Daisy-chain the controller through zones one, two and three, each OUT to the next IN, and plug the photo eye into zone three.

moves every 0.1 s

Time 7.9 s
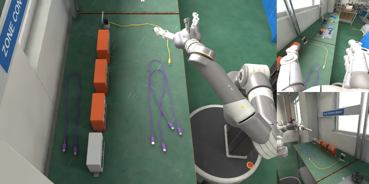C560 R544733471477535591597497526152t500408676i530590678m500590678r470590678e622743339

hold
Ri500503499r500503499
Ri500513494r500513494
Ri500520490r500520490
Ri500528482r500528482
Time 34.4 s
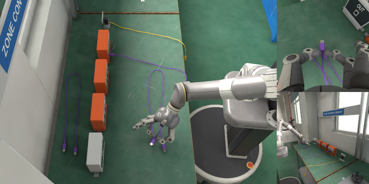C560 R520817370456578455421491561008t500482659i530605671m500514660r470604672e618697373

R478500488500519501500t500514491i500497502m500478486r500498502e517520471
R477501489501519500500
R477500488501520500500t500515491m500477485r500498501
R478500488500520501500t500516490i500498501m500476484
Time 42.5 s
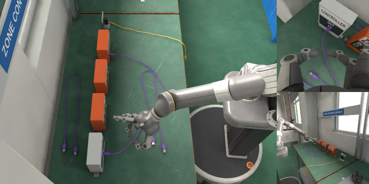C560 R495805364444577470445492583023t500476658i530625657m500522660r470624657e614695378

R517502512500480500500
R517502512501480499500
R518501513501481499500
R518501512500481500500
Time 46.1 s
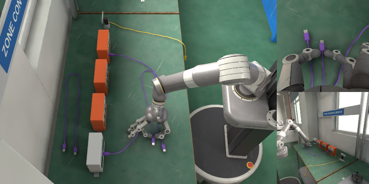C560 R520832377487577438401489507009t500481658i530617664m500513660r470620661e585702390

Ri500493505r500492506
R500498501500500499500t500506497i500493504m500491495r500493505
R499488505t500507497i500496502m500490495r500493505
R497477510500501499500t500507496i500499500m500489494r500493505
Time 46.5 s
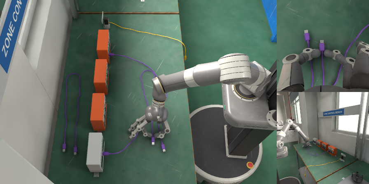C560 R520831377487578438401489507009t500481658i530609669m500513660r470616664e586701391

R494470520500504500500t500508496m500488494r500495503
R492472529500507500500i500498501m500487493r500494504
R490481538499511499500t500509496i500494504r500493504e505492513
R489489545499514499500t500509495i500493504m500486492r500493504e499497511
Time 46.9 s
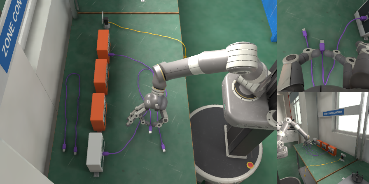C560 R516818390481577440402490518008t500481658i530607670m500513660r470607670e591695398

R489496548500516500500i500493504r500492504e496498511
R489499549500517500500t500510494i500492504m500484491r500493504e494500510
R490500550500517500500t500511494e492502509
R489500550501517500500i500497502m500483490
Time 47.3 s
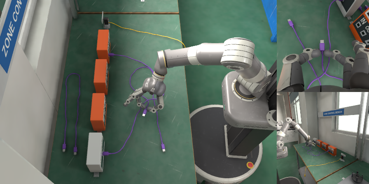C560 R511817409468577445409490539008t500481659i530599674m500513660r470599674e588695403

R489499550501518500500t500512493i500501500r500501500
R490499549500518500500i500503499m500482489r500502499
R490500549500517500500i500504498m500481488r500503498e488506506
R489500550501517500500t500513492m500480488r500503498e486508504
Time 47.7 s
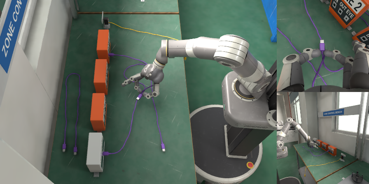C560 R506817435454577457424490565008t500482659i530600674m500513660r470600674e583697407

R489500550501518500500e486508505
R489499549500518501500m500479487e486509506
R489499549500517501500t500514491m500478486e486511506
R489500549501517500500t500515491r500499501e485512505
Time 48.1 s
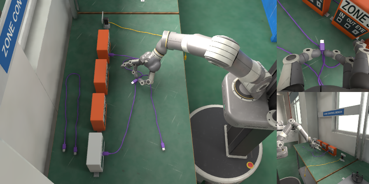C560 R500817457444577471444491582008t500481659i530602673m500513661r470602672e576701410

R489499550501518500500t500515490i500499500m500477485e484512505
R490499550501518500500e484513506
R490500550501518500500t500517490i500498501m500475484r500498501e484515506
R490500549501518501500e483517506
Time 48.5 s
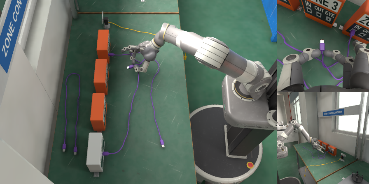C560 R495816480439578487468490594008t500482659i530600673m500513661r470601673e569707413

R489499549500518501500t500518489i500498501m500474482r500497501e483518506
R488499548500517500500i500497501m500473481r500497501e482519507
R487500547501517500500
R483502541501515501500t500519487i500497501m500472480r500498501
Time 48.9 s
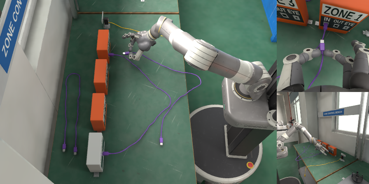C560 R490816502437578504494491599008t500482659i530597675m500513661r470597675e561716417

R476505529501511501500
R471508518501507500500i500498501r500498501
R471508507
R477506501
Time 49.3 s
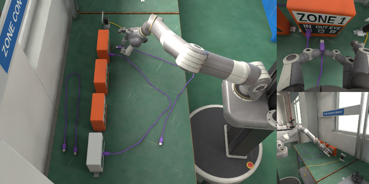C560 R478819512438578511506491599008t500482659i530595676m500513661r470596675e554725420

R488503498
Rt500517489i500499501m500475483r500498501
Rt500514491i500496502m500479487r500495502
Rt500510494i500495502m500485491r500494503
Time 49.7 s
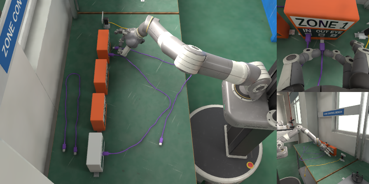C560 R475820511438578511506490599008t500482659i530594676m500513661r470594676e553727420

Ri500498501m500485492r500497501
R497500500499500501500i500501500r500501500
R492501500497500501500e496507504
R489502499497500500500e496507505
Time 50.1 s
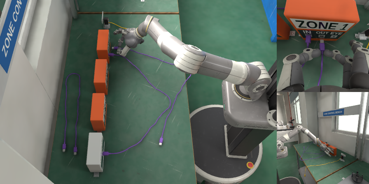C560 R474820511437577510506492600008t500482659i530593677m500513661r470592677e552728421

R490502499498500500500i500501499m500485491r500502499e497505504
R493499500
R494500500
R496500499
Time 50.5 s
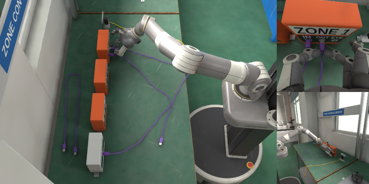C560 R470821511437578508506494600008t500482659i530593676m500513661r470594676e551730422

R498500499i500501500m500484490
Rt500513493m500481488
Rt500514491m500478486
Rt500516490m500476484
R496501499t500521486m500468476r500501500
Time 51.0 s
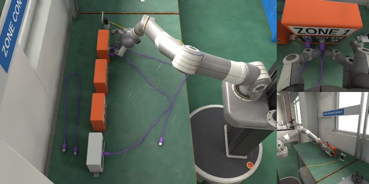C560 R470821511437577508506494600008t500482659i530595676m500513661r470594676e551730422

R492501498t500523485m500466474
R489501498t500523484m500466473
R488502498r500499500
R486503497m500465473
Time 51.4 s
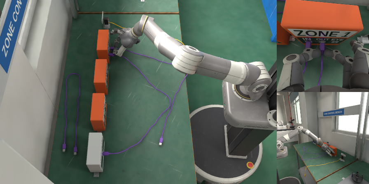C560 R469821511438578508506494600008t500482659i530595676m500513661r470595676e551731422

R483503496
R482504496
hold
hold
